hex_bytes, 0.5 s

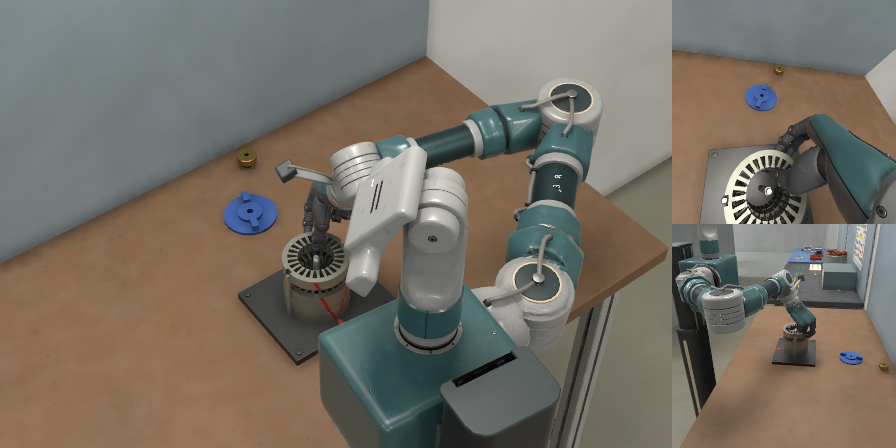R -50 1306 1191, -24 95 -20, -9 19 98, 18, tips 14 29 124, 24 61 125, 5 62 124, -10 43 56, -22 42 51. Base. Camera 1420, -1 73 68, 100 1 0

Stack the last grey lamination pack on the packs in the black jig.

7BF8308F3800800800F88800800800800800800800800800800800800800800800800800800
